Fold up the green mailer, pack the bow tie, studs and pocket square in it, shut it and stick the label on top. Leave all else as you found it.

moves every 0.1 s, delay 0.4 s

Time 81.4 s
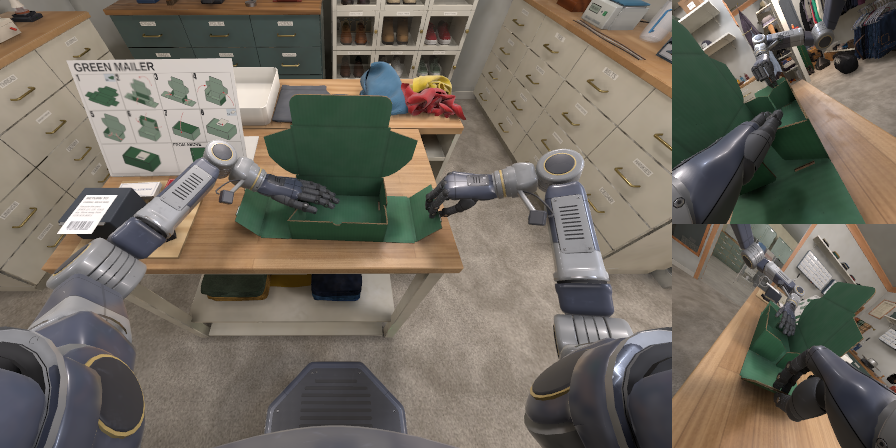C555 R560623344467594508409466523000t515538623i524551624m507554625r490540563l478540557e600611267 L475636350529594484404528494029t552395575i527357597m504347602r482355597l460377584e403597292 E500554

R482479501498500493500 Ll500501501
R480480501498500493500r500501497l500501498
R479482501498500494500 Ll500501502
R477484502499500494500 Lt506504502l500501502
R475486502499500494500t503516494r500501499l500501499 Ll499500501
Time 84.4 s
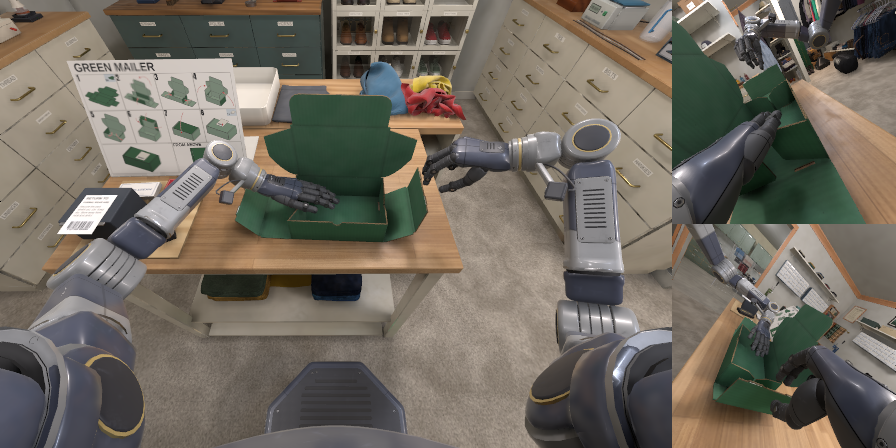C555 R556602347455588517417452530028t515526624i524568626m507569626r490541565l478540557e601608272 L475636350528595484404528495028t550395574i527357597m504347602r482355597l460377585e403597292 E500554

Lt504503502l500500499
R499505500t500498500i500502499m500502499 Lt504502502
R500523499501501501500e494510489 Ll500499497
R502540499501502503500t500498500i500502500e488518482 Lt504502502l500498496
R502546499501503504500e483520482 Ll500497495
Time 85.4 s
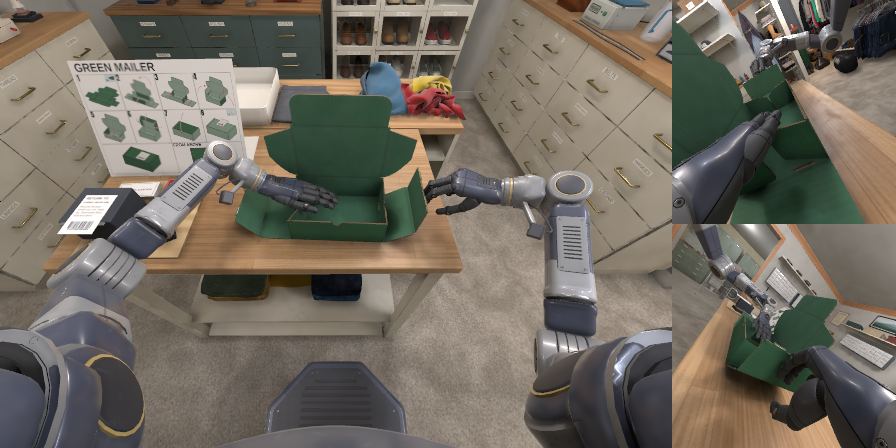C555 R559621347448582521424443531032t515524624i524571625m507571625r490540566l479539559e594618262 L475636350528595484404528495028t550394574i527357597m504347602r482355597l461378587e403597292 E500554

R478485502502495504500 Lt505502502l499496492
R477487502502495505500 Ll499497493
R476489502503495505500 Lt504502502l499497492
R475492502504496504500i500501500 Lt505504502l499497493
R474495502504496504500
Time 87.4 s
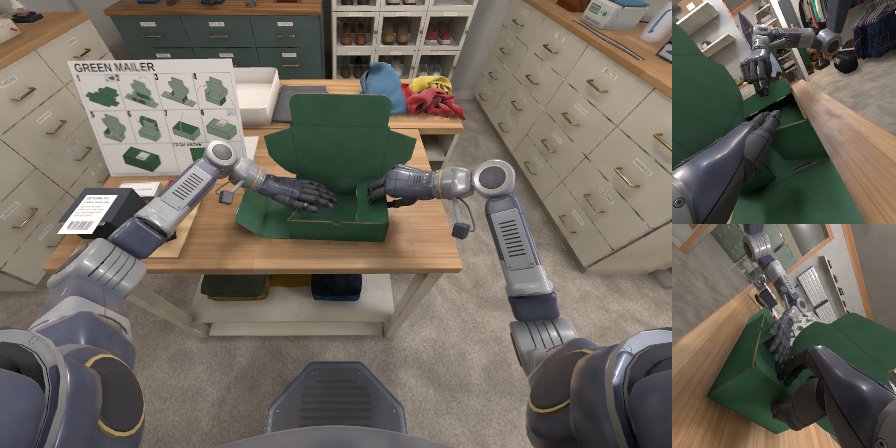C555 R527619350468588536408462511028t514525624i523569624m507568625r490540563l479540556e588620268 L475636351529595484404528495028t550394574i527357597m504347602r482355597l459375582e403597292 E500554

R499505499504500499500m500502500r500501501l500499501 Lt506504502l500502502
R502500499502500508500t502508498i500497499m500498499r500500502 Lt507505502l500502502
R503500499500500508500t502513498i500495499m499496499 Lt506503502
R504502500t502514497i499492498m499494499 Lt505503502l501500500
R503502500500500500500t503514497l501500500 Ll500500499
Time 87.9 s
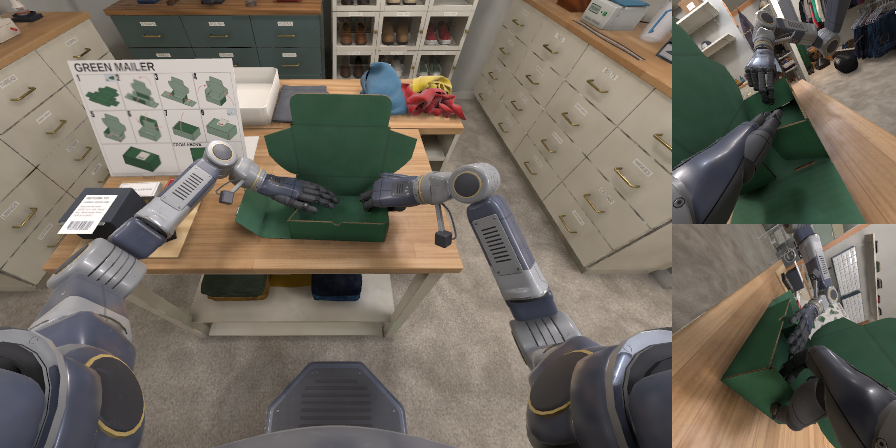C555 R526624350490589544402485509032t514523624i523571625m507569625r490541560l478541554e589619270 L475636351528595484404528495028t552395574i527357597m504347602r482355597l460378586e403597292 E500554

R502502500500500498500t503513497i499492499m500495499r500500499 Lt503502502
R501503500499500497500t503513497i500492498m500494498 Lt503502502l499498498
R500503500t503512497i500491498m500493498 Lt503502502l500499499
R500504500500500499500t503513496i499491497m500492497 Lt503503502l500499499
Rt504514496i499490498m500491497l500501499 Ll500499498
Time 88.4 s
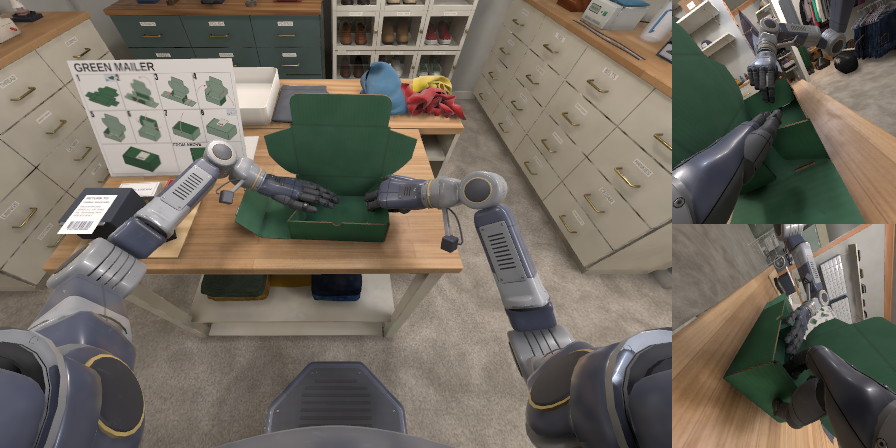C555 R528625349483587546403476509022t514530623i523568625m506566624r490541562l478540555e587622265 L475636350528595484404528494028t551395574i527357597m504347602r482355597l461380588e403597292 E500554

Rt504515496r500501499 Lt505504502
Rt504515495i499490497m500491496 Lt506503503l500499499
Rt505517494i499489496m499490496 Lt506503503
Rt505519494i498488496m499489496r500500499 Lt505503502
hold
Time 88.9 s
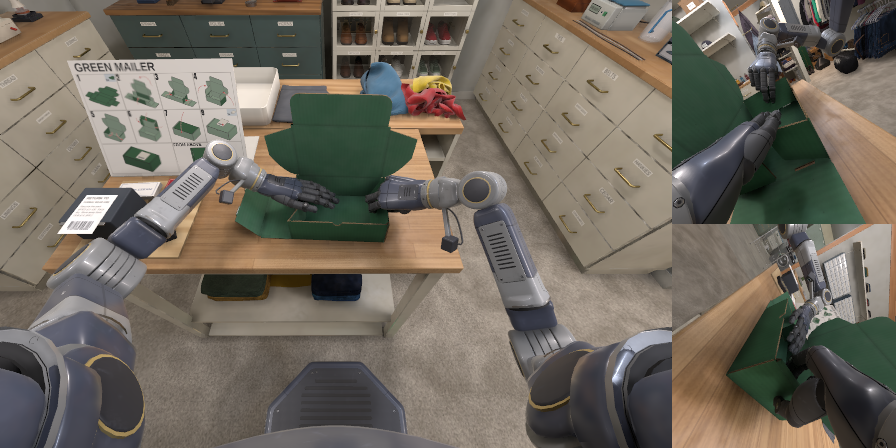C555 R528625349485587546403479509017t514533623i523565625m506564624r490541561l479540555e588621266 L475636351529594484404528494028t549394574i527357597m504347602r482355597l460378585e404597292 E500554

R499503500t505520493i498487496m500488495l500500499 Lt502502502
R499505500t506521492m500487495r500500499
R499508500t506522492r500501498l500500498
R499511500499500499500t505518494i499489497m499490496r500501498l500501498
R499514500499500498500t506514496i499491497m500492497r500501498
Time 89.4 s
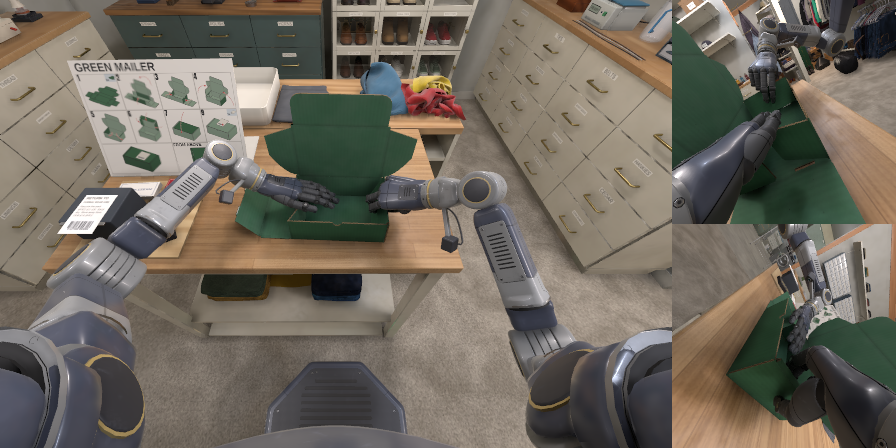C555 R528625349485588546403479509016t514533623i523564625m506563624r490542560l478541554e588621266 L475636351529594484404528494028t549394574i527357597m504347602r482355597l460377585e404597292 E500554

R498516500498499497500t506511497i499492498m500493497r499501498
R497517501498499496500t504511497i500495499m500495499l500500499
R498519501498500495500t503510497i500496499m500496499e501500500
R498522500497500496500t503510498i500497500m500497500
R499524500t503509498i500498500
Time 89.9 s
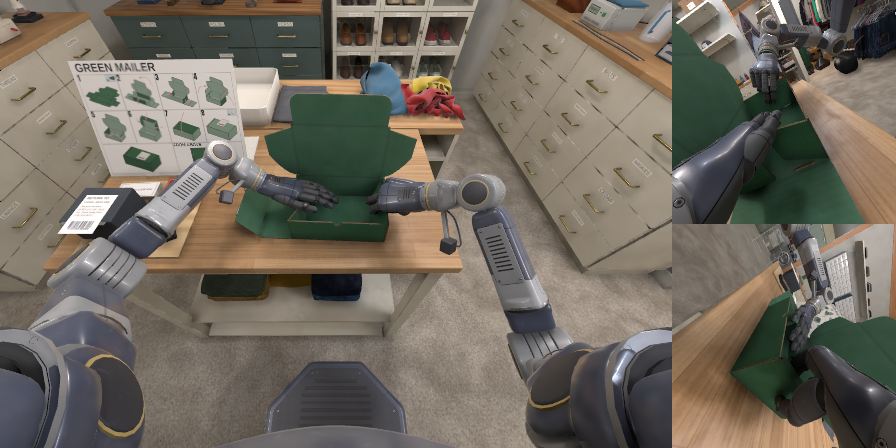C555 R529627350486587547403480509012t513535622i523562624m506562624r490543557l478541552e587622265 L475636351529594484404528494028t550394574i527357597m504347602r482355597l460377585e404597292 E500554

R500526500496499498500m500498500
R500528500
Rt503508498 Ll499500501
hold
hold
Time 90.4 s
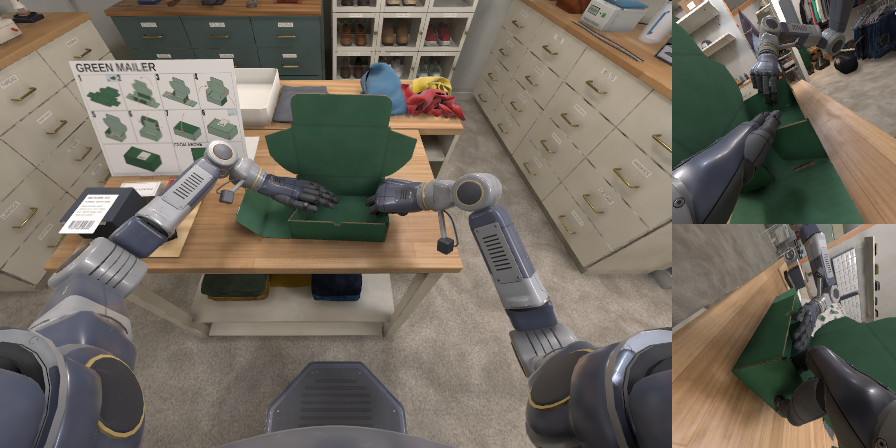C555 R529627350491587548402484509011t513534623i523560624m506560624r489544555l478542551e589621267 L475636351528594484404528494028t549394574i527357597m504347602r482355597l460377585e404597293 E500554

hold
R501519501496500502500t503513496i499498499m500498499
R501513501496500504500t505525490i499492497m499492496r500499502l501500501
R501510501t507535483i498487494m499487493r500499501 Ll501500500
R501507502t507535482i498487494l501500500
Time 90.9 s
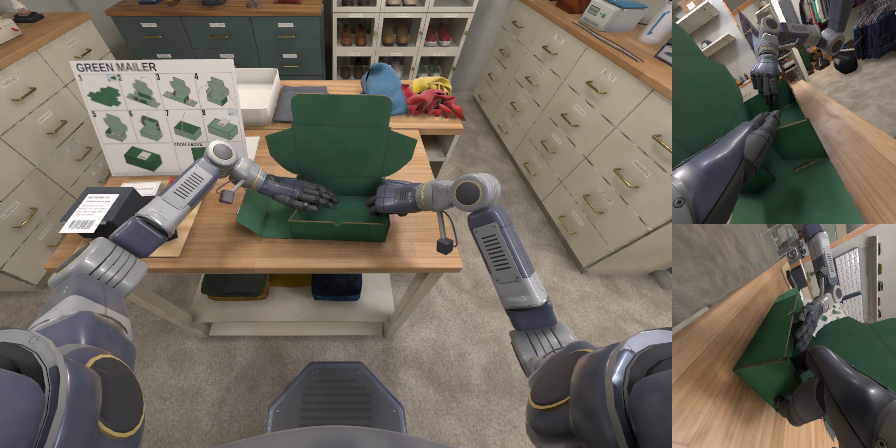C555 R529628350492587548401486509012t513533623i523559624m506560624r489544555l478542551e589621267 L475636351528594484404528495028t549394574i527357597m504347602r482355597l459377585e404597293 E500554

R500506502498500501500t508537481i498485494m499485493 Lt504503502l501499499
Rr500499499
Ri499488496 Ll500499499
Rt507537480i498492496m501490494 Ll500500499
Ri498492496 Lt504502502
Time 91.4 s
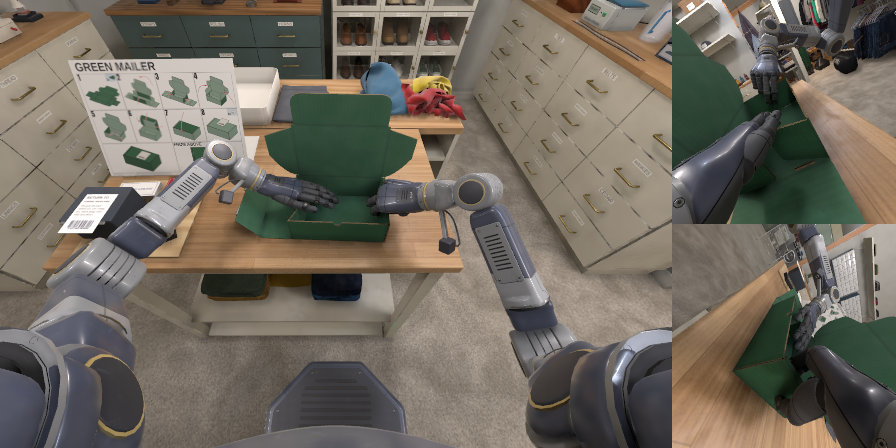C555 R529627349489588546402484509008t512535623i522557623m506558623r489544557l478542552e589621266 L475636351529594484404528495028t550394574i527357597m504347602r482355597l460377586e404597292 E500554

Lt503502502
Ri499491496 Ll499499498
hold
Rt506533484i499493497m498491496 Ll499499497
R499507501498500502500t505526489i499496499m498495498 Lt502502502l500498497
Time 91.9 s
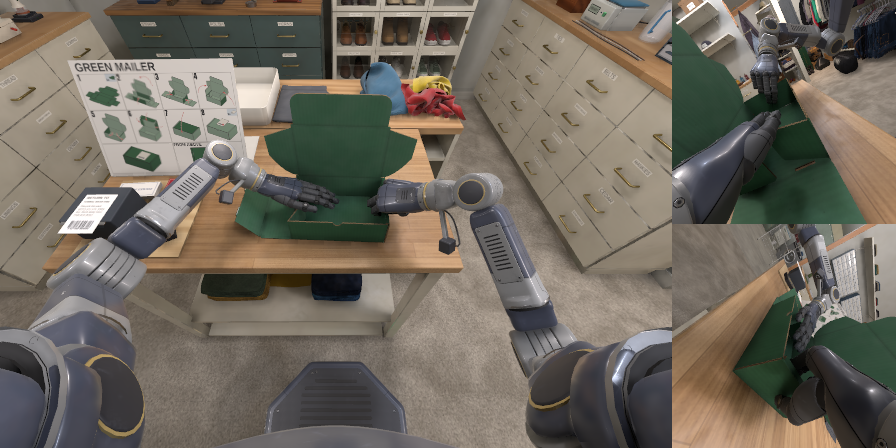C555 R529627349490588546402484508004t513535623i522553622m507555622r489544557l478541551e589621266 L475636351529595484404528495028t549394574i527357597m504347602r482355597l461378586e404597292 E500554

R499508501498500503500t504519493i500500501m499498499 Lt502501502l500498496
R498512501498500501500t504515495i501502501m500499500 Ll500497495
R498515501498500498500t503513496i501503500m501501500 Ll499497494
R498518501498500497500t503510497 Lt502502502l499496493
R499521501t503509498i500502500m500501500 Ll499496492
R500524501t503508498i500502501 Ll499496492
R500526501t502507499m500501501 Lt505503502l499496492
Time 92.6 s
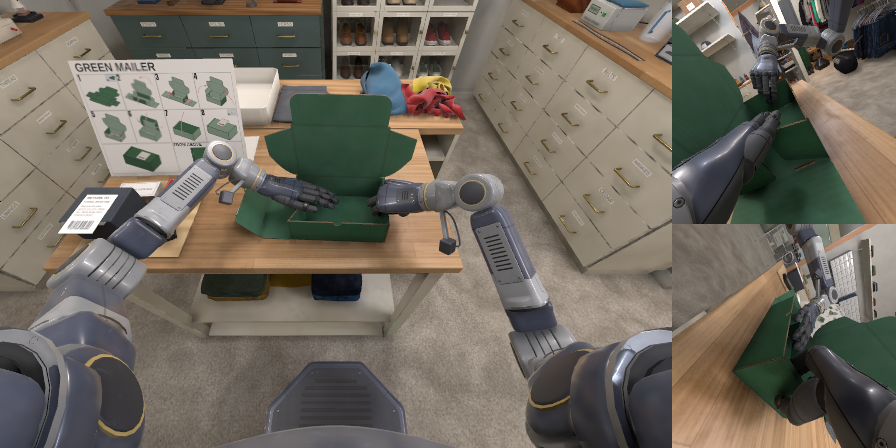C555 R529628349488588546402482508005t513535623i522554623m506555623r489545557l478541551e588621266 L475636351529595484404528495027t549394574i527357597m504347602r482355597l461379587e404597292 E500554

R500527501m500501501 Ll499497493
Rt502507498i500501500 Ll499497493
R501527501495499499500t502507498m500501500 Lt506503502l499497492
Rt502506498 Ll499497492
Rr500499501 Ll499498494
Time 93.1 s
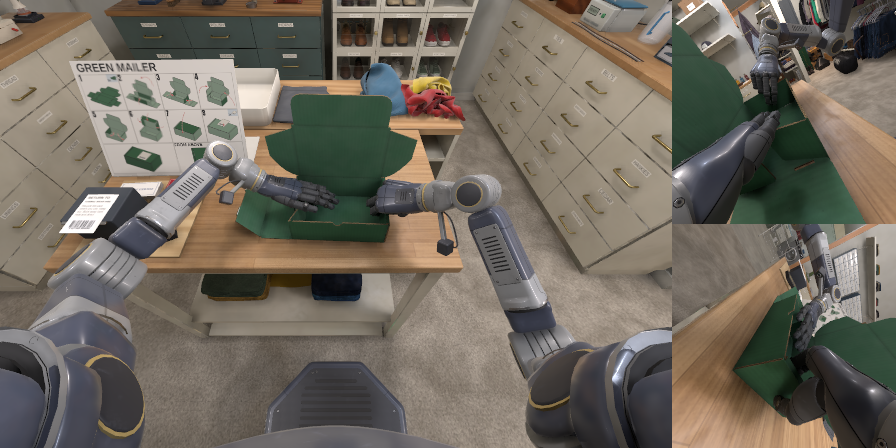C555 R529628350491587549402485509009t514533624i523558624m506557623r489544556l478541551e588622266 L475636351529594484404528495027t548394574i527357597m504347602r482355597l460374582e404597293 E500554

Rl500500501 Lt506503502l499499495
Ll499499496
Ll500499496
Lt506503502l500499497
Ll500500497
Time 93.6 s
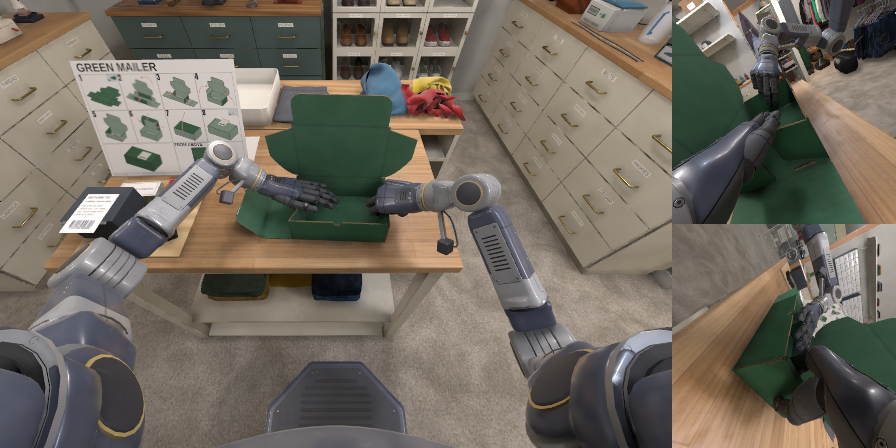C555 R529628350491587548401485508011t514533624i523559624m506559624r489544555l478541551e589621267 L475636351529594484404528494028t549394574i527357597m504347602r482355597l458371577e404597293 E500554

Rt502506499 Lt506504502
Lt505503502l500500497
Ll501503503
Lt505503502l501502503
Lt505503501l501503504
Rr500499502 Ll501501503
Lt506503501l501501504
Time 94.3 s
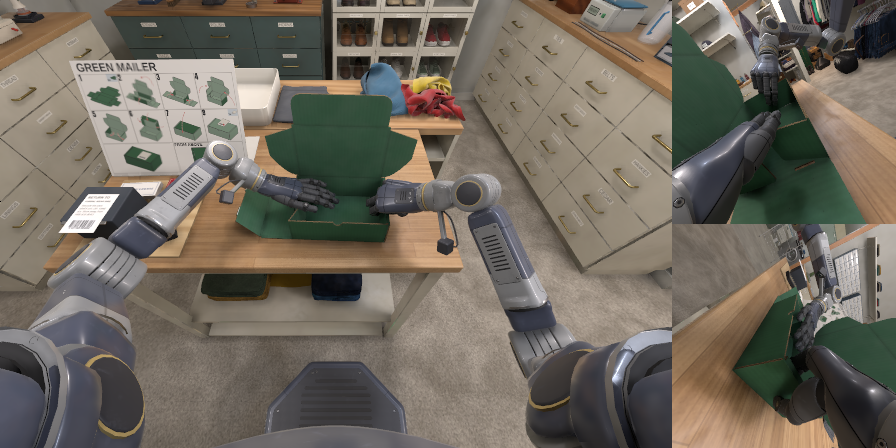C555 R529628350491587548401485508011t514533624i523559624m506559624r489544555l478541551e589621267 L475636351529594484404528494028t549394574i527357597m504347602r482355597l458371574e404597293 E500554

Rl501500501 Lt507502502l501501504
Ll500502503
Lt505502502l500502503
Lt505503502l500502503
Lt503503502l500501502
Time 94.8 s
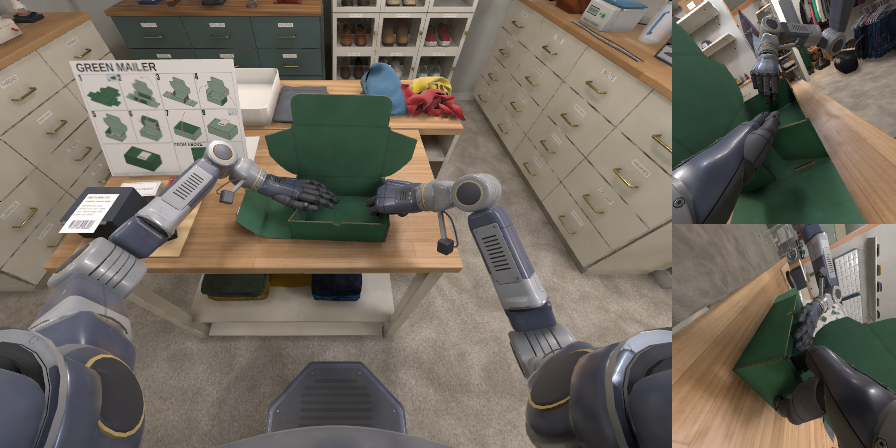C555 R529628350491587548401485508011t514533624i523559624m506559624r489544556l478541551e589621267 L475636351528595484404528494027t547394574i527357597m504347602r482355597l460374580e404597293 E500554

Lt507504502
Lt507504502l500501501
Lt509505502
hold
Lt508504502
Lt508503502
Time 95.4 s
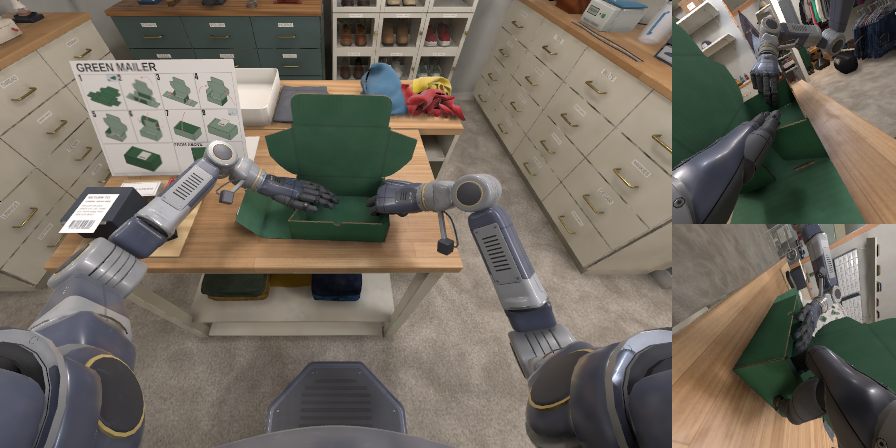C555 R529628350491587548401485508011t514533624i523559624m506559624r489544556l478541552e589621267 L475636351529594484404528494028t549394574i527357597m504347602r482355597l460377585e404597293 E500554

Lt507503502
hold
hold
hold
hold
hold
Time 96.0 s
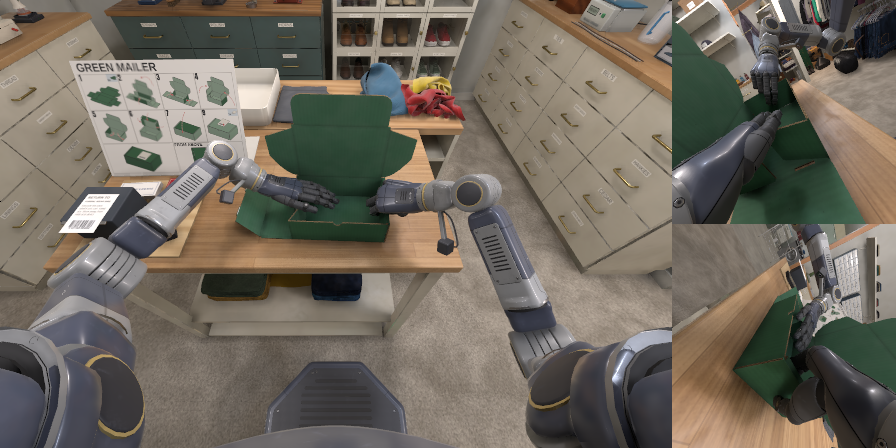C555 R529628350491587548401485508011t514533624i523559624m506559624r489544556l478541552e589621267 L475636351528595484404528494028t551395574i527357597m504347602r482355597l460378585e404597293 E500554

hold
hold
Lt506503501
Ll500499500
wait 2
Lt506503501l500501501
Ll500502502
Lt506502501
Lt506502502l500500499
Ll500499498
Ll499498497
Ll500499499
hold
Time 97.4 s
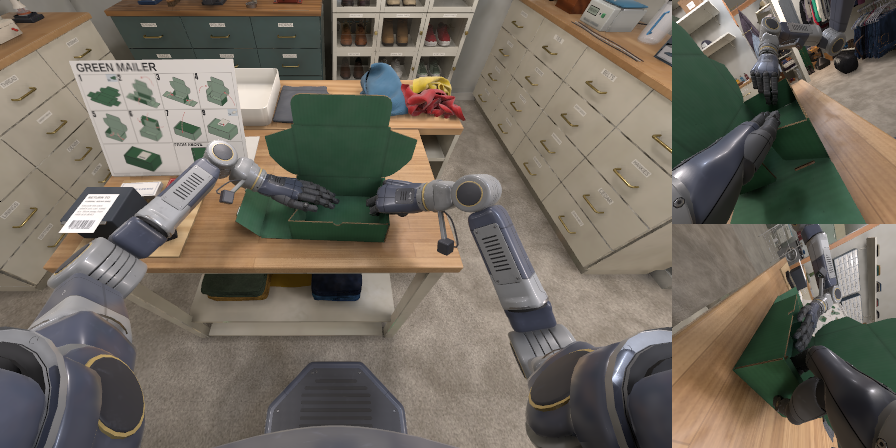C555 R529628350491587548401485508011t514533624i523559624m506559624r489544556l478541552e589621267 L475636351528595484404528494027t548394574i527357597m504347602r482355597l460379587e404597293 E500554

Lt503502502
hold
Lt504503502l500499500
Lt505503502
hold
Lt505503502l500499499
Ll500500499
Ll500501500
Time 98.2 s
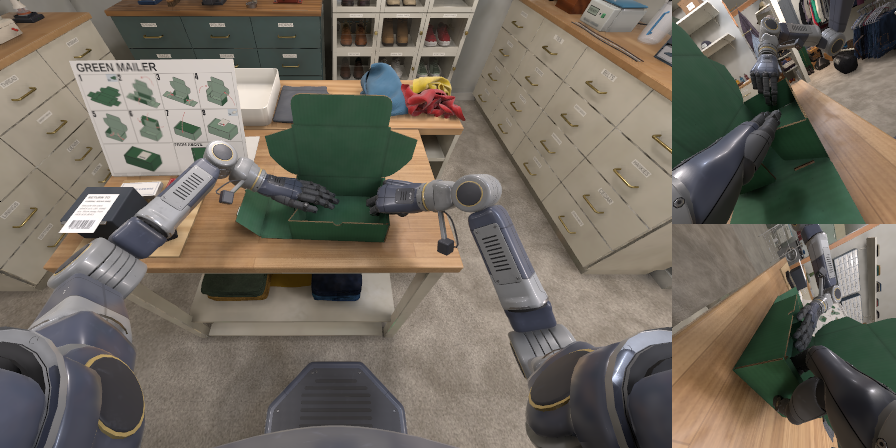C555 R529628350491587548401485508011t514533624i523559624m506559624r489544556l478541552e589621267 L475636351529594484404528495027t549394574i527357597m504347602r482355597l460376584e404597293 E500554

Ll500500499
Ll500501501
Ll499500500
hold
Ll500501501
hold
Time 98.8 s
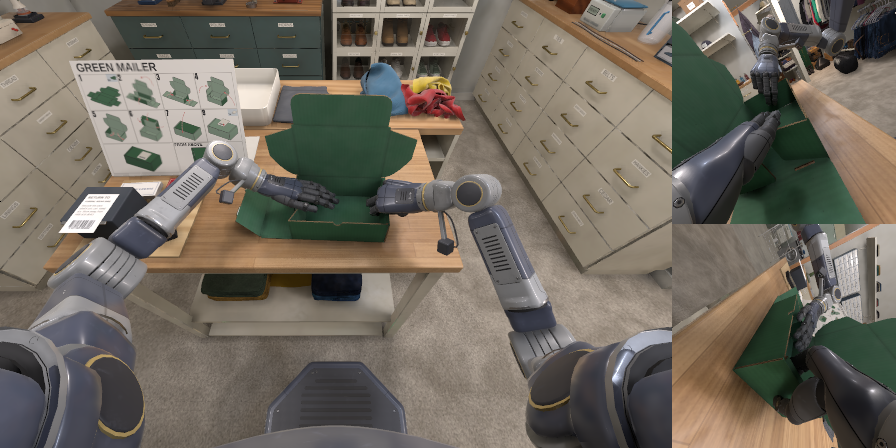C555 R529628350491587548401485508011t514533624i523559624m506559624r489544556l478541552e589621267 L475636351528594484404528494027t548394574i527357597m504347602r482355597l460377584e404597293 E500554

Ll501501502
Ll501500501
Lt505502502
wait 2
Lt504503502l500500499
Lt502503502l500499499
Lt504503502
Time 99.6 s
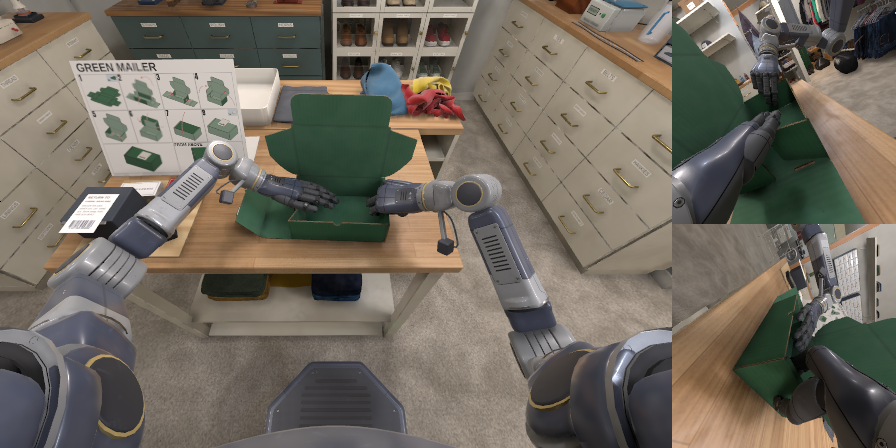C555 R529628350491587548401485508011t514533624i523559624m506559624r489544556l478541552e589621267 L475636351528594484404528494027t549394574i527357597m504347602r482355597l460378586e404597293 E500554

Lt506504502
Ll499499499
Lt507503502l499500500
Lt507503502
Lt506503502l500501501
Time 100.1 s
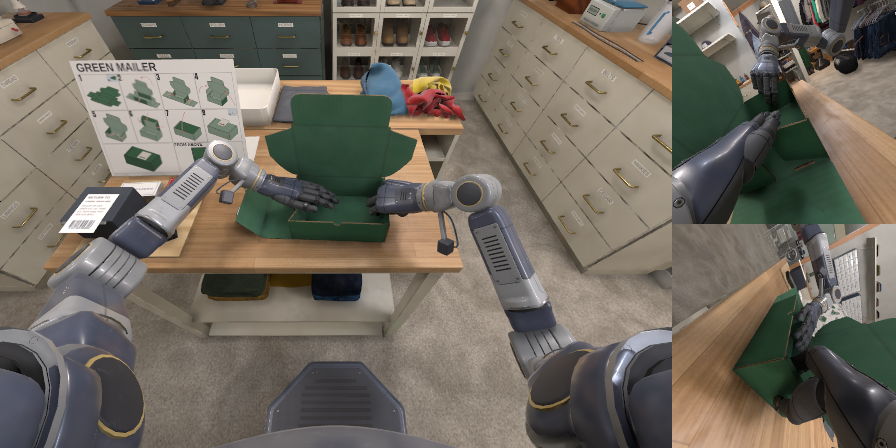C555 R529628350491587548401485508011t514533624i523559624m506559624r489544556l478541552e589621266 L475636351529594484404528495028t548394574i527357597m504347602r482355597l460376585e404597293 E500554

Lt505503502
hold
Ll500500499
Lt506503501
hold
Ll501501500
Ll501500500
Lt506503502l500499499
hold
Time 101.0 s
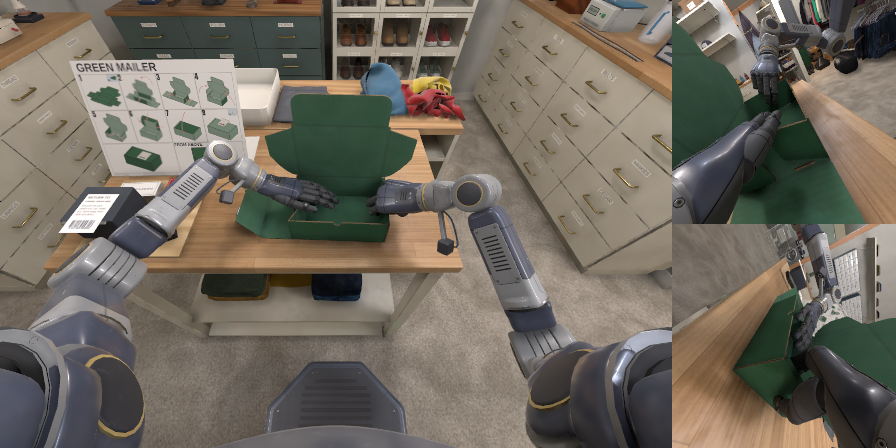C555 R529628350491587548401485508011t514533624i523559624m506559624r489544556l478541552e589621267 L475636351528594484404528494028t549394574i527357597m504347602r482355597l460377584e404597293 E500554

hold
Lt505502501
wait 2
Ll500500501
hold
Ll500501502
hold
Ll500501500
Lt504503502l500501500
hold
Ll501501501
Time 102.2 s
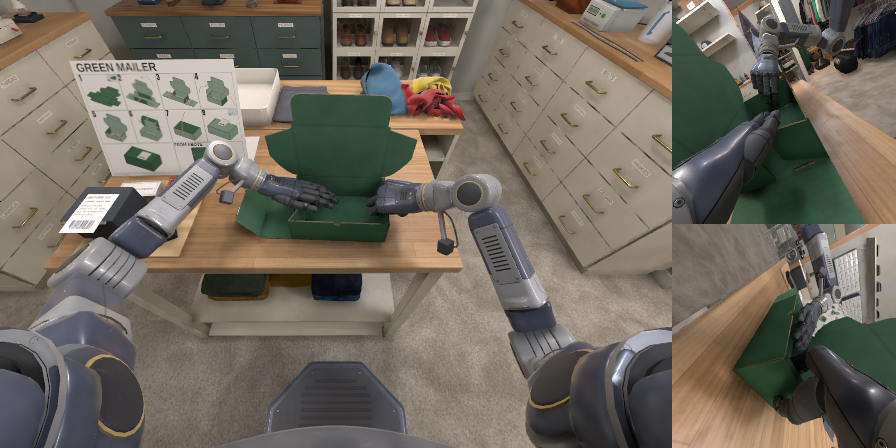C555 R529628350491587548401485508011t514533624i523559624m506559624r489544556l478541552e589621267 L475636351528595484404528495027t549394574i527357597m504347602r482355597l460377585e404597293 E500554

Lt506502502l500500501
Lt505502502
Lt505502502
hold
hold
Lt504503502
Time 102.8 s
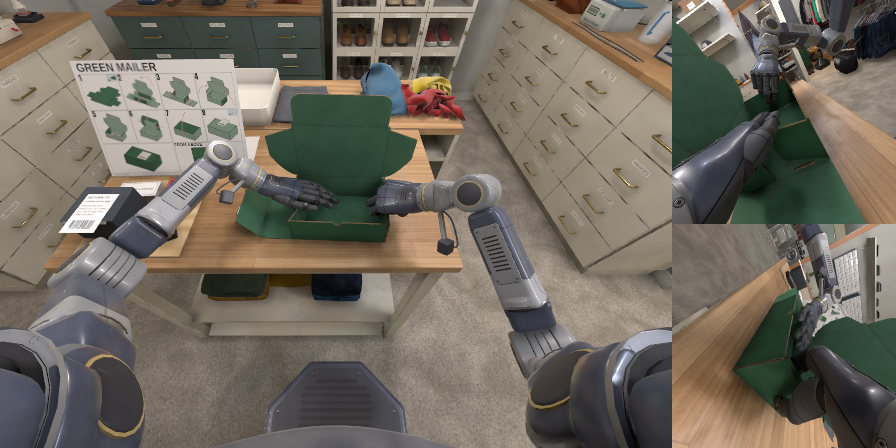C555 R529628350491587548401485508011t514533624i523559624m506559624r489544556l478541552e589621266 L475636351528595484404528494027t546394574i527357597m504347602r482355597l460378586e404597293 E500554

Lt505503502l500500499
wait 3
Ll500499500
hold
hold
Ll501501501
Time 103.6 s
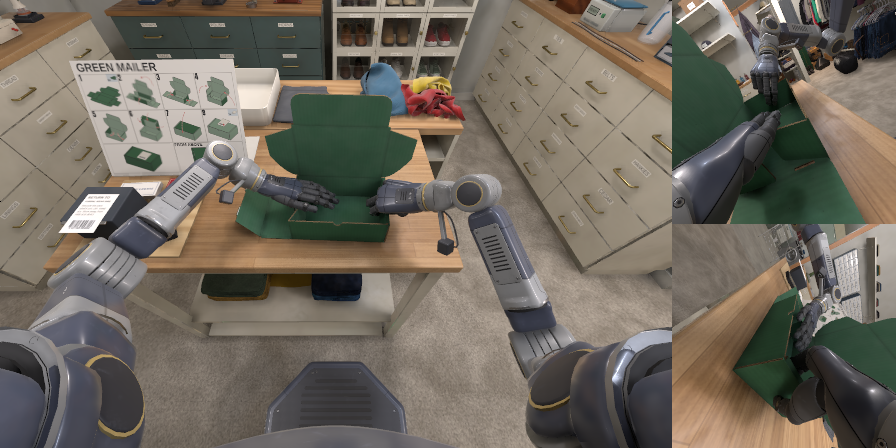C555 R529628350491587548401485508011t514533624i523559624m506559624r489544556l478541552e589621267 L475636351529594484404528495027t548394574i527357597m504347602r482355597l460378585e404597293 E500554

Ll501502502
R500528501
R500529501 Ll500499499
R500530501 Ll499498498
R500502503499500500500 L500502503500500500500
Ll499499498
Rt501506498
Rt500506498m500499500 Ll500501500
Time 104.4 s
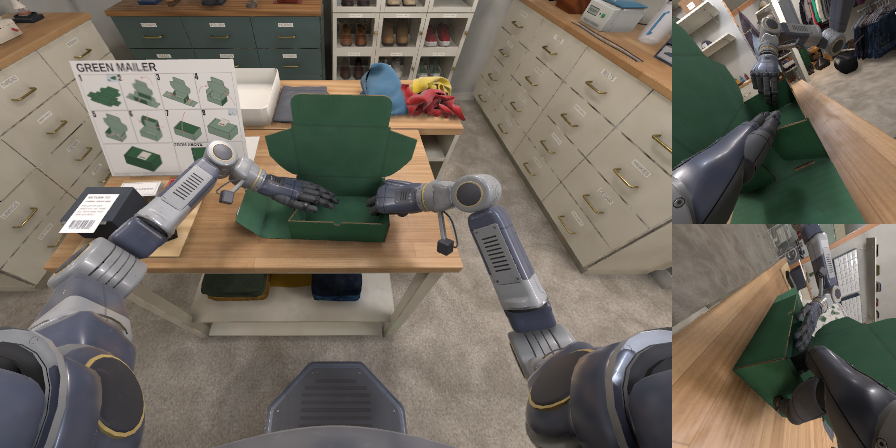C555 R529628350491587549402485509011t514533624i523559624m506559624r489544556l478541552e588621266 L475636351528594484404528494027t548394574i527357597m504347602r482355597l461378587e404597293 E500554

Lt500500499l500499499
Lt499499499
hold
Lt500499499l500498498
R500504500499500501500t501515496i499495499m500494498r500499501 L500505498t498499499l500499498
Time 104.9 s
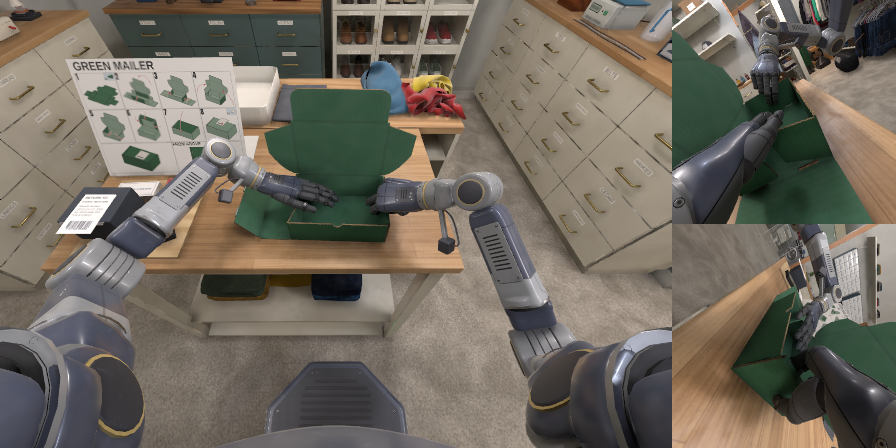C555 R529627349491587548401485508011t515534624i523559624m506560624r489543557l478541552e588621265 L475635351528595485404528495030t553396576i527357597m504347602r482355597l460378586e403597291 E500554

R500504500498499503500t503528488i498488496m499488494l501499501
R499504500497499503500t505538480i498483493m499483491r500499500l501500500 L500506498t497499500
R499505501t505538480i498488495m499487493l500500499 L500507498t498499500l500499499
R499507501t506539479i498489495m499487493r500500498 L500507499
R499510500
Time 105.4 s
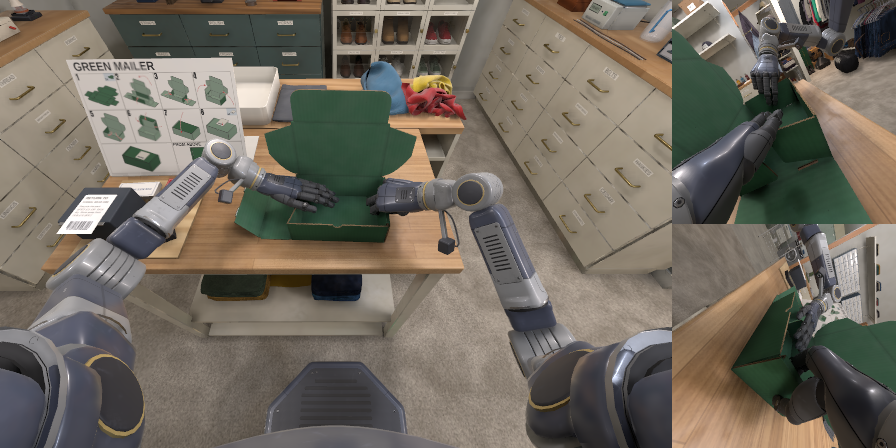C555 R529627349490587548402485509010t515534624i523559624m506559624r489543557l478541552e588621265 L475636351529595485404528495029t552395574i527357597m504347602r482355597l460376585e404597291 E500554

R499514500l500501499 Lt500500501l499499498
R498518500498500499500t506538480i498487495 Lt501501501
R498521500498500498500 Lt502502501
R498523500 L500507499t500501501l500499499
R498525501497499499500 Lt503502501
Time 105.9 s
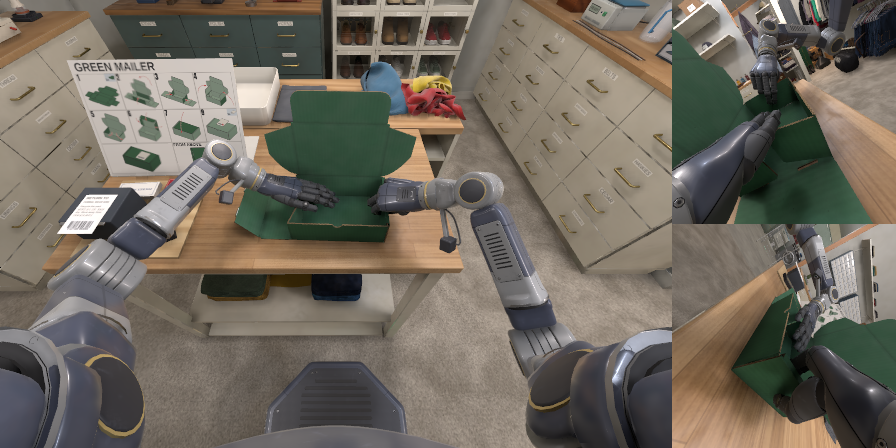C555 R529627350488588546402483508004t515536624i522553623m507555623r489544557l478541552e588621266 L475636351529595486404528495027t550394574i527357597m504347602r482355597l460377585e404597292 E500554

R498526501 Lt505502501l500498498
Ll500498498
hold
hold
hold
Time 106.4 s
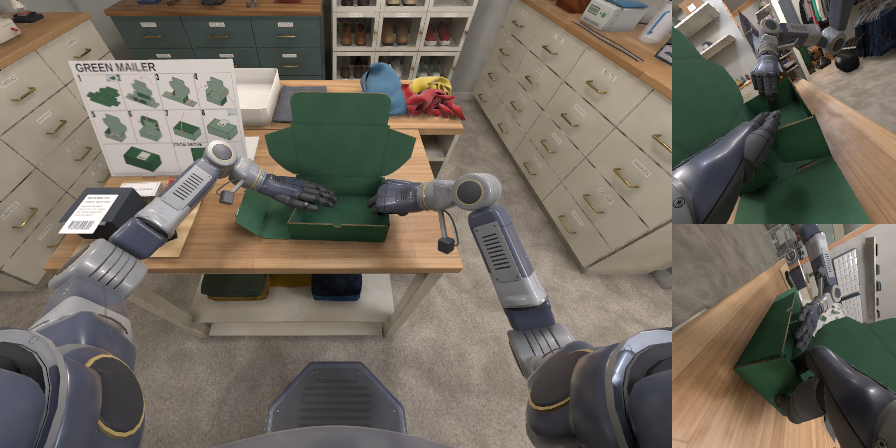C555 R529628350491588547401485508003t513536623i521554624m507555623r490545557l478542551e588621267 L475636352529595486404528494028t548394574i527357597m504347602r482355597l460377586e404597293 E500554

Ll500501501
Lt502501500
Rt506532484i499488494m498488494
R500522502t502514495i500495498m499495498r500499500
R500520501t500499500i500501500m501500500r500500501 Lt501501500
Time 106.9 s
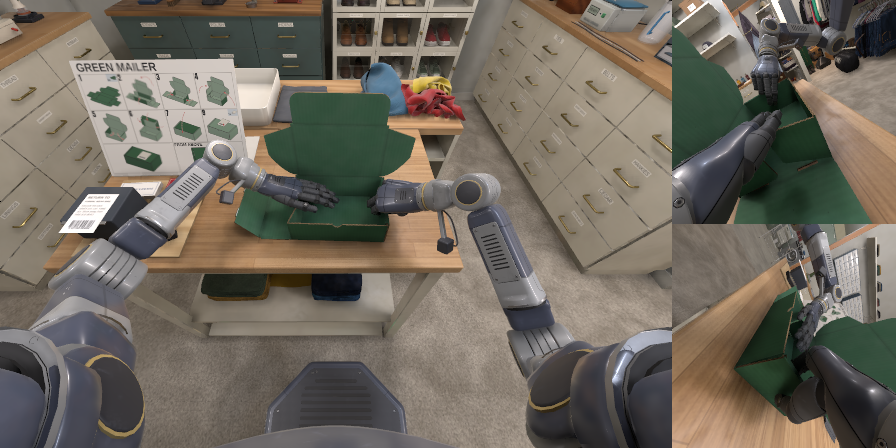C555 R529628351491587548401485508003t513537623i521554624m507556623r490545557l478542551e588621267 L475636352529595485404528494028t551395574i527357597m504347602r482355597l460376584e404597293 E500554

R500516502t500498500i500502500m501502500r500500501 Lt501500500
R500511502t500497500i500503500m501503500r500500501
R501506501t501497500i500504500m500504500 Lt502501501
R501501502t502489500i500512501m500511500r500499502l501498503 L499505500t501501501
R500492502t502483501i501519502m500517502r500498505l500499503e506492507 L497491497
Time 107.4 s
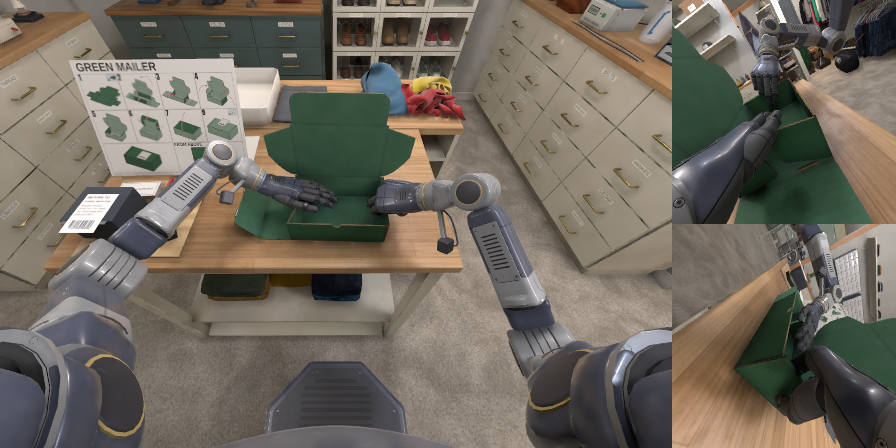C555 R529628350491588547401485508004t513536623i521554624m506556624r490545557l478542551e588621267 L475636351529595486404528495028t550395574i527357597m504347602r482355597l460377585e404598293 E500554

R500480501i502516501m499515501r500496509l500499504 L494472492
R499464497494500498500t501492501i502510501r500498505l501498504 L488459490499499499500t502500500e484486494
R496454494487500497500m499504500 L479458491502496498500t503500500e480487489
R479462493483499496500i501502500r500499501l501499504 L472463493504495497500t504501500e480491484
R462480491482499496500r500499501 L469466496505494497500e481493482
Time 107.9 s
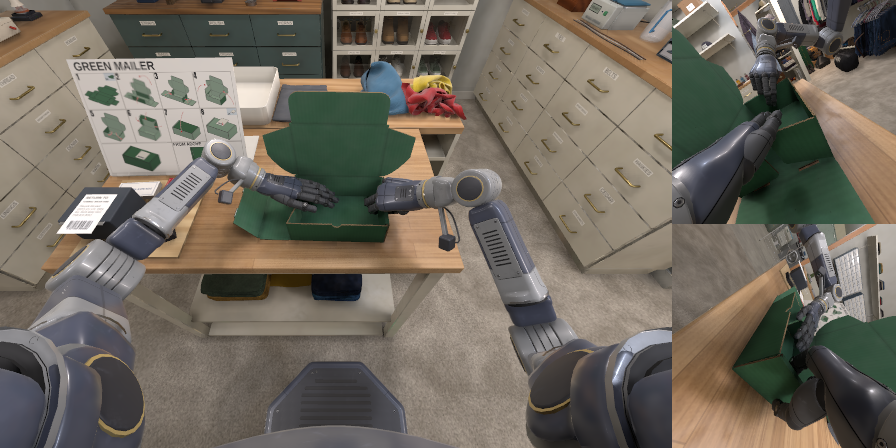C555 R529627349490589545401485508027t514525624i521567625m507567624r490544559l478541553e589619267 L475635350528595485404528495029t551395575i527357597m504347602r482355597l460377585e403597290 E500554

R461505493482500496500 L468467497505494497500e483494482
R470528495482500497500r500500501 L468468496505494497500e484493483
R483542498487500498500 L469468496505494497500
R494549499492500499500 L470468496505494498500
R499547499 L481479496504496499500
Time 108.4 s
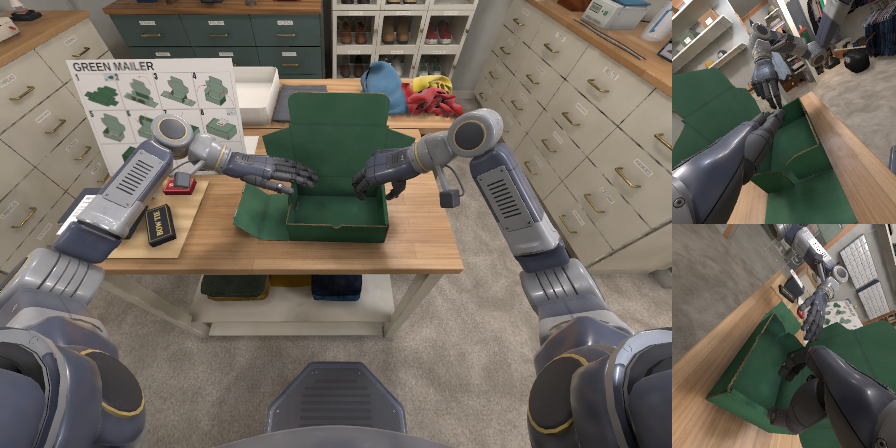C555 R520609346495597522401493509046t515516625i524577625m506577625r490540565l479539558e592602289 L463613347532594492406532489029t555396575i527357597m504347602r482355597l460377585e392591283 E500554

R499541499e497514488 L494492498
R500526500500500500500e499507493
hold
hold
hold
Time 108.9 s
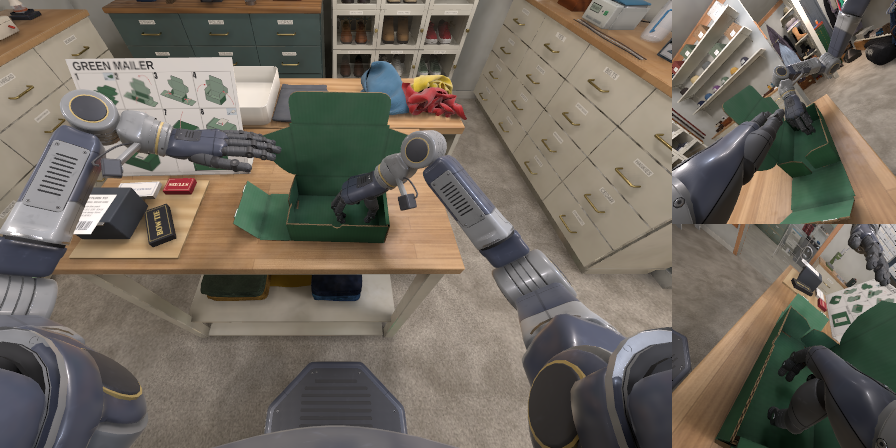C555 R511631344499600500401499510046t515517625i524577625m506577625r490540566l479539559e584607290 L447597346537593505409537482030t555396575i527357597m504347602r482355597l460377585e385588274 E500554

R502517499m500501501
Rt499503501
L501500501
L502500502
Ri500501501
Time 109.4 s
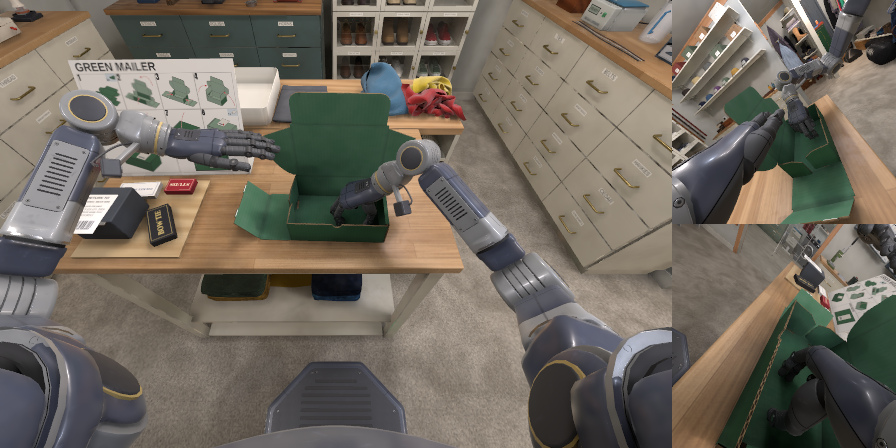C555 R511634345500600500401500510047t515515624i524577625m506577625r490540566l479539559e584607291 L447597346537593505409537483030t555396575i527357597m504347602r482355597l460377585e385588275 E500554

Rt499504500
hold
Rm500502501
Lt502501500i500500501
Rt499504500 Lt516514508i499507508m500505504r500505505l500501501
Rt499505500 Lt523541526i498520519m501517514r502537522l502516513
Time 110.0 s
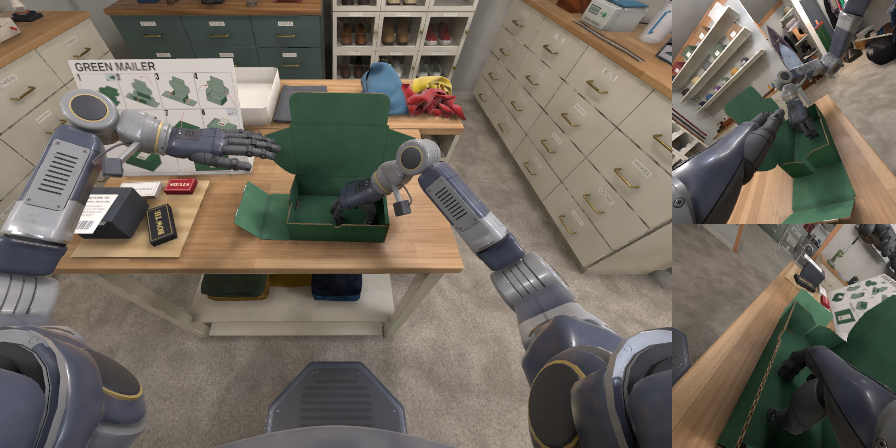C555 R511633345500600500401500510047t515515625i524577625m506577625r490540566l479539559e584607291 L447597347537593505409537483030t555396575i527357597m504347602r482355597l460377585e385588275 E500554

Lt507571542i498529522m502534520r505585512l509554518
Rm500502501 Lt467590544i498528519m502538518r507597471l517579492
Lt445580527i499520511r506567449l515567464
Lt452550509m500516503r503523455l515532458
Rt498505500 Lt474526498r501502482l507504476
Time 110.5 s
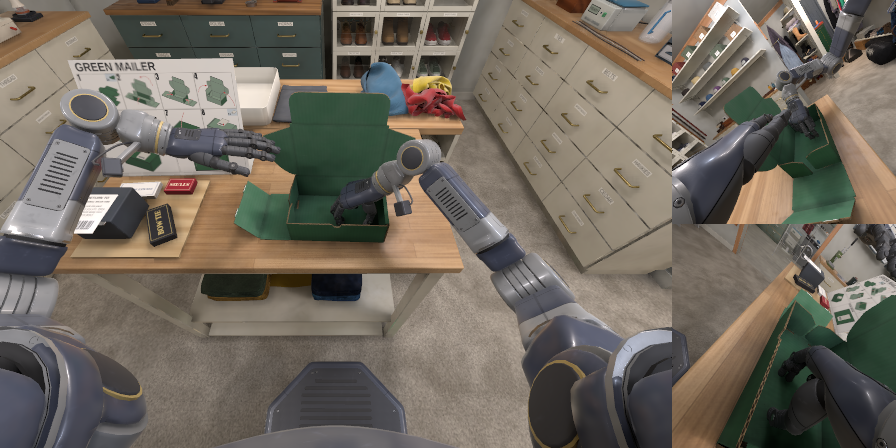C555 R511633345499600500401499511047t515515624i524577625m506577625r490540566l479539559e584607291 L447597347537593505409537483036t569408582i526364605m504352607r483364605l460380588e385588275 E500554

Rt498506500 Lt487510497l501500492
L499503501t492494500i500506501m500508500
L495509502t495485501i500513501m500513500
L491514502499500501500t498484501m500513500
L490516502t500488500m500513500
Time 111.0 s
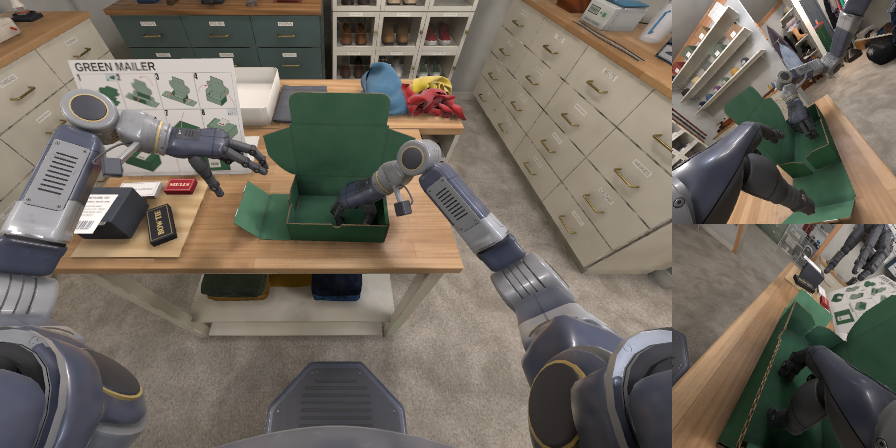C555 R511633345499600500401499511047t515515624i524577625m506577625r490540566l479539559e584607291 L447597347537593505409537483096t523508624i524394624m506393625r490459567l479461562e385588275 E500554

Rt498506500 L490516502500500501500t500489500i500507499m500513501e499502496
L491516502t500486500i500510500m500512501
Rt498507500 L491516503500500501500t500487500i500511500m500512500
L492517502499500502500t500496500i500511500m500510500
L494517502t500498500i500510500m500506500
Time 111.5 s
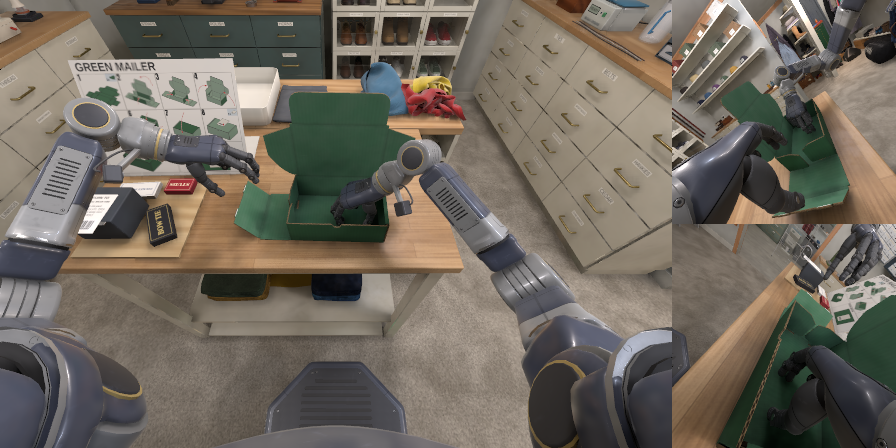C555 R511633345499600500401499511047t515516624i524577626m506577625r490540566l479539559e584607291 L444602347536593505409537482072t515495625i524408626m506408625r490460566l479461560e386590274 E500554

Rm500502500 L495517502t500498500i500505500m500504500
L498518502i500504500
L501518501t500497499m500503499r500500499
R501517499500499500500 L504517501t500499500m501500500e501505498
L505515501
